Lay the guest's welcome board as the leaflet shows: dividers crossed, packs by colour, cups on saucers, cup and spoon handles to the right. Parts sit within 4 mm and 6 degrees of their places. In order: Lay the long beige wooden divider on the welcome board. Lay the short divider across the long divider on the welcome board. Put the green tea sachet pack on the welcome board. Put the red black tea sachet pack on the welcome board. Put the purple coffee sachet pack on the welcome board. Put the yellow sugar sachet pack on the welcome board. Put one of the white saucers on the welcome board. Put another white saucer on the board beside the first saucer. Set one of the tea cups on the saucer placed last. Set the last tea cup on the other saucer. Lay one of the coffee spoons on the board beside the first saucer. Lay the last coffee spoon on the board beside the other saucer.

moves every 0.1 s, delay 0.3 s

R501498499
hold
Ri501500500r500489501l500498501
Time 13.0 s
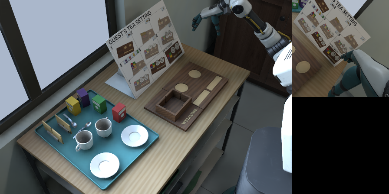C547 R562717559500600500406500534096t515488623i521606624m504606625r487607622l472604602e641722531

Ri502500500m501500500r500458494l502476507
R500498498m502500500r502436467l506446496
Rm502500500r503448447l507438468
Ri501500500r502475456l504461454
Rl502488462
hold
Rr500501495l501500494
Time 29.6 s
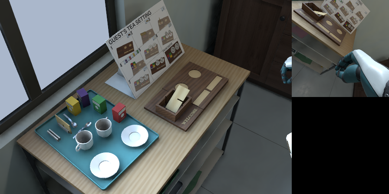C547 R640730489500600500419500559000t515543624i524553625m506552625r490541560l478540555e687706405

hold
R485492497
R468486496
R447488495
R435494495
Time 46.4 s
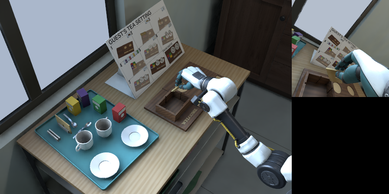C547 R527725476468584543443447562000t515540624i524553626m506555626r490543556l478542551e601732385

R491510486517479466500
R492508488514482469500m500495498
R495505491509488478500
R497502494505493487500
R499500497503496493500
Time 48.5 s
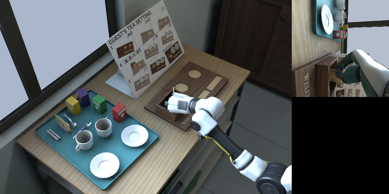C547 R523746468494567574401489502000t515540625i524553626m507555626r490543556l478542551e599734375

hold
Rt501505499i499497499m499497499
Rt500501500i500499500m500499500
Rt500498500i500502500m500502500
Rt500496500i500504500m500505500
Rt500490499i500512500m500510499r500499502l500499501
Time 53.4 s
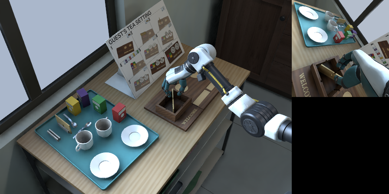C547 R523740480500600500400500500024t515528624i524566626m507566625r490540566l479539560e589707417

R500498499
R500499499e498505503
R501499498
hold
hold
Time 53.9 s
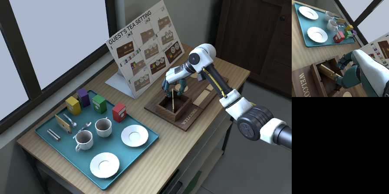C547 R522740480500600500400500500024t515528624i524566626m507566625r490540566l479539560e588714419

hold
hold
hold
hold
R498511501t500502500i500498500m500499500
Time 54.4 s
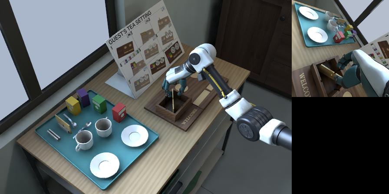C547 R523740480500600500400500500024t515528624i524566626m507566625r490540566l479539560e588715419

R497524502501501500500t501506499i500496499m500497499r500500499l500500499
R497531501t500502500i500498500m500499500r500500501l500499500
R499527500t501506499i499496499m499497499r500500499l500500499
R500516499t500499500i500499500m500499500r500500501l500500501
Rt500505499i500497499m500497499r500500499l500500499
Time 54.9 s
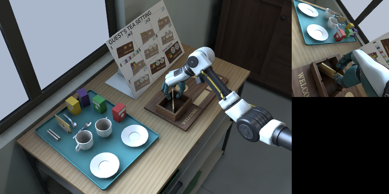C547 R522746481500600500400500501018t515531624i524564625m507565625r490540566l479539559e588716419

Rt500499500i500499500m500501500r500500501l500500501
Rt500505499i500497500m500499500r500500498l500500499
Rt501509498i499496499m500496499r500500497l501500497
Rt501507498m500497499l501501497
Rt501507498i499496499m500496499r500500497l501501497
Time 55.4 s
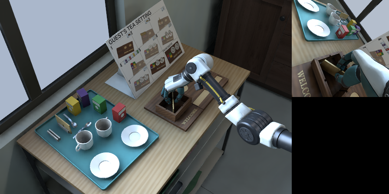C547 R522752481500600500400500501013t515534623i523561625m506562624r490540566l478539559e589719418

Rr500500497l501501498
Rt499498501i501500500m500500501l500500498
R500492498r500500497l500500498
R500483498r500501498
R500473498i500499500l500501499
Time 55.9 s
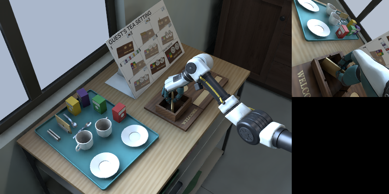C547 R522752481500600500400500501002t516541622i523557624m506558623r490540561l479540555e589719418

R500467498
R501465498500505500500t500499502i500499501m500497501r500500507l500499506
R501465498500514500500t500500502i500498501
R502471496500525500500t500501501m500496501
R501483496500522500500t500504500i500496500m500495500
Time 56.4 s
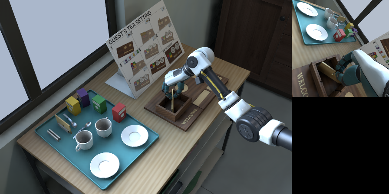C547 R521743481500600500400500501004t515539623i523557624m506559624r490541559l479541553e588716419

R501493497t500505500i500495500m500495500
Ri500495500m500496500
Rt500504499i500498500m500497499
R500499499500499500500t500505498i499498499m500497498r500500499l500500499
R499501499500495500500t500500499i500503500m500501499
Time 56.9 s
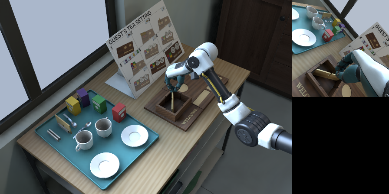C547 R522734480500600500404500527000t515541625i524552626m506552626r490541566l479539559e586719416

R499506499500490500500t500493500i501509501m500508500r500499500l501500500
R499513499500486500500t500489500i501512501m500511500
R499518500500485500500i500508499l500500501
R499520500500489500500i499503499
R500520499500493500500
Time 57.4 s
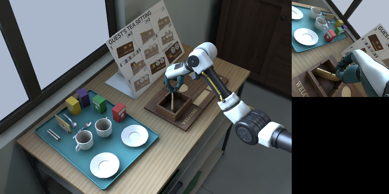C547 R522736480500600500402500519002t515539624i524557626m507555625r490540565l479539559e587717417

R500521498
R500520498
R500517498
R501514498
R501507498
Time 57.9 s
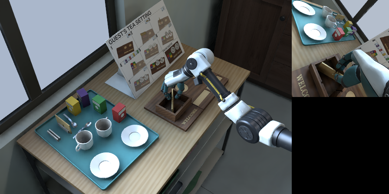C547 R521746481500600500400500505016t515531624i523562625m507562625r490540566l478539560e588717418

hold
R500498498
hold
Rt500502500i500498500m500498500
Rt500505500i500496500m500495500
Ri500495500
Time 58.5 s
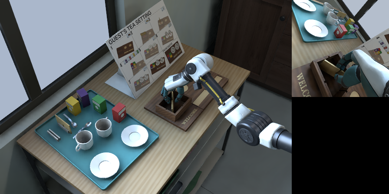C547 R521751481500600500400500505016t515531624i523562625m507562625r490540566l478539560e589720418

Rt500504500i500495500m500495500
Rt500504500i500495500m500495500
Rt500504500i500495500m500495500
Rt500504500i500495500m500495500
Rt500501500i500499500m499499500
Rt500506497i499498498m499498498r500501499l501500499
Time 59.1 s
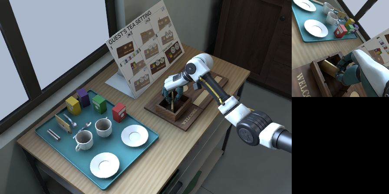C547 R521751481500600500400500505004t515537624i524556625m507556625r490540566l478539560e588719418

Rt501512496i499496498m499496497r500500497l501500497
Rt501513495i499495498m500495497
Rr500500497
Ri498494497m500494497r500500497l500500497
hold
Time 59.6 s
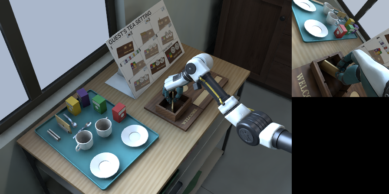C547 R521751481500600500400500505000t515539624i523554625m506554625r490540565l479539559e588719418

Rr500500497
Ri499494498r500500497l501501498
R500497499
R500492499r499501498l500501498
R501486498
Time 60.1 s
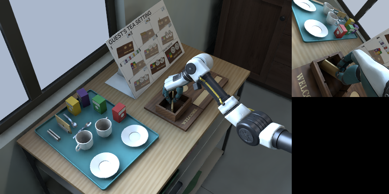C547 R521751481500600500400500505000t515539624i523554625m507553625r491540560l479539555e588719418

R501479498
R501474498r500501499l500501499
R500471499
R500472498500503500500
R501472498500510500500r500501499l500501499
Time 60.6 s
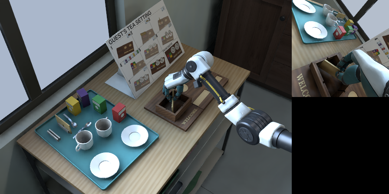C547 R521746481500600500400500505000t515539624i523554625m507553625r490541558l479541552e588717418

R502474496500520500500
R503477496500532500500
R504484495500538500500
R503495496501533500500
R502503497501523500500
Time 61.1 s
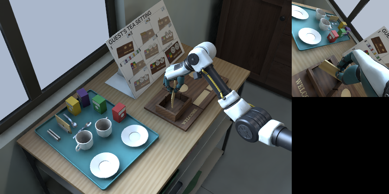C547 R522735481500600500402500518000t515539624i523554625m507553625r490542556l478542551e587716418

R501505499500512500500
hold
R500498499
hold
hold
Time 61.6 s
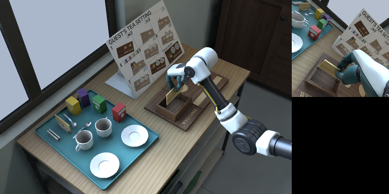C547 R523733480499600500420500560000t515539624i523554625m507553625r490542556l478542551e584724411

R500498498
R501499498501499501500
R502504499502498505500
R503508500502498508500
R502513500502498507500
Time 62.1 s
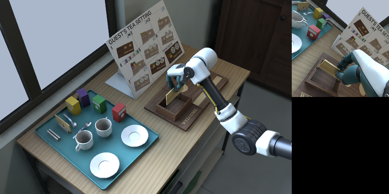C547 R523733480499600500420500560000t515539624i523554625m507553625r490542556l478542551e584724411

R501511499
R500507498
hold
hold
hold
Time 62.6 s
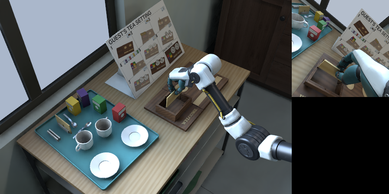C547 R523738480491600502419491557000t515539624i523554625m507553625r490542556l478542551e588731410

R499495497503500498500
R498493496506500496500
R497495496506500496500
R499500497
R500503498
hold
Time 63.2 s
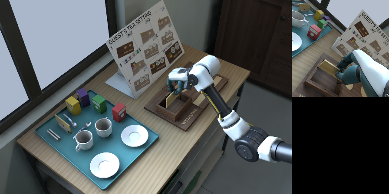C547 R523737480494600507418491557000t515539624i523554625m507553625r490542556l478542551e587731409

hold
hold
R500499498500499500500
R500501499
R500502499
R500502499
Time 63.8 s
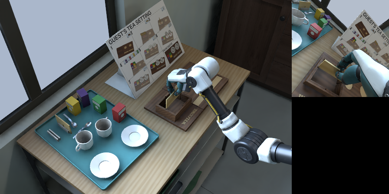C547 R523738479495600508418491557000t515539624i523554625m507553625r490542556l478542551e586731408

R500502498
R499502497
R500502497499500501500
R500501499
R501501500498500501500
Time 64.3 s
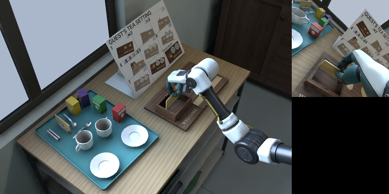C547 R522740479495600508418491556000t515539624i523554625m507553625r490542556l478542551e587732407

R501501500498500501500
hold
R500499499500500501500
hold
hold
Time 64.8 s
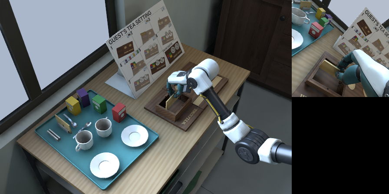C547 R523742479494600505418492556000t515539624i523554625m507553625r490542556l478542551e588732408

hold
R501503499498500502500
R502509499497500503500
R502516499497500503500
R501517499
R500516499
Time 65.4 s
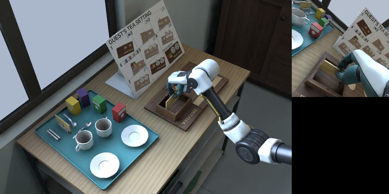C547 R523743480492600504418491557000t515539624i523554625m507553625r490542556l478542551e589734408

R500513499
R500508498
hold
hold
Rt501508497i499496498m499496498r500501500
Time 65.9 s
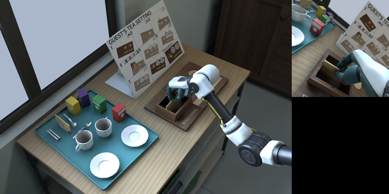C547 R523750480490599502418490557000t515539624i523554625m507553625r490542556l478542551e591736408

Rt500503499i500498499m500499499
Rt500499500i500501500m500501500r500499500
Rt500497500i500503500m500503500r500499500
Rt500495500i500505500m500505500
Rt500493500i500507500m500508500r500499504l501498502
Rt500495500l501497504
Rm500503501r500499507l500498504
R501496499t500499501l500499503
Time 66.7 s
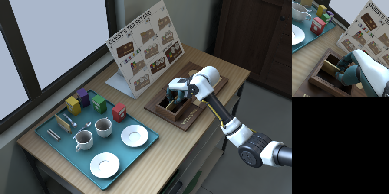C547 R523751479490599502418490557005t515536624i523557625m507556624r490542556l478542551e592737407

R501487499r500500504
R500478499l500500502
R500472499r500500502
R500475499l500500502
R500483499
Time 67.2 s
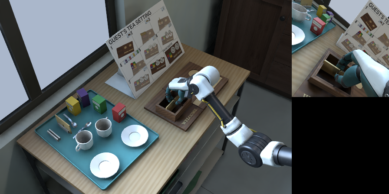C547 R523750480490599502418490557016t515531624i523562625m507562625r490540564l478539556e591737407

R500492499l500500502
hold
Rl501500501
Rl501500501
B501500503
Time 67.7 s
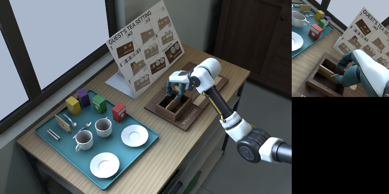C547 R523742480490599502418490557016t515531625i523562625m507562625r490540565l478539558e590733409

B504499513
B509498528
B514496543
B519496555
B522495565
B524495571
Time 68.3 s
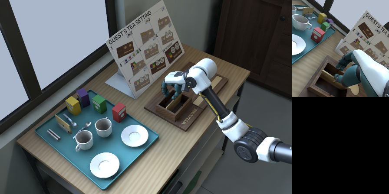C547 R513741476489599502415490552016t515531625i523562625m507562625r490540566l479539560e581733410

B525495575
B525495576
B524495573
B522496566
B519496557
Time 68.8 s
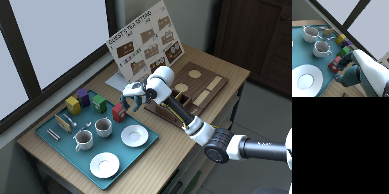C547 R473742458489599499406490533016t515531625i523562625m507562625r490540566l479539560e556733408

B514497545
B510497531
B505499516
B502499509
B503496515
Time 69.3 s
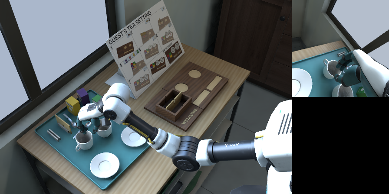C547 R438742429490599497401491511016t515531625i523562625m507562625r490540566l479539560e530733399

B507493530
B511490544
B514488555
B517486566
B518484573
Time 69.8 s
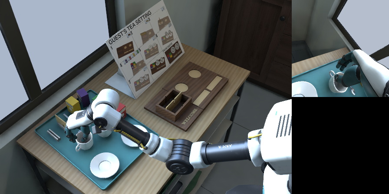C547 R428741417490599496401490502016t515531625i523562625m507562625r490540566l479539560e520733395

B518484575
B519484576
B518485573
B517486567
B514487558
